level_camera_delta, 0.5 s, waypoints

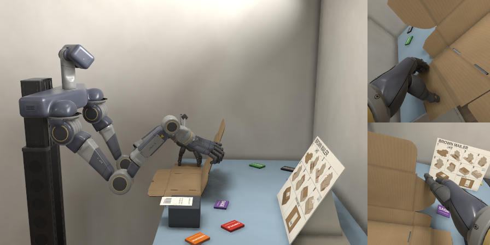R 103 480 1593, 21 89 40, 96 -11 -27, 0, tips 64 96 80, 23 81 105, 5 85 111, -13 79 106, -32 69 91. L 24 620 1985, 2 100 -4, -98 2 18, 84, tips 15 3 125, 21 -97 125, 4 -95 125, -12 -98 122, -28 -98 106. Base. Camera 1486, 0 20 98, 100 1 0

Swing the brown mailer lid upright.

R410503499498484502500t500501499i500499499m500500500 L497524500499500507503t501497501i500500501m498489502r500500500l500500500 B500500500
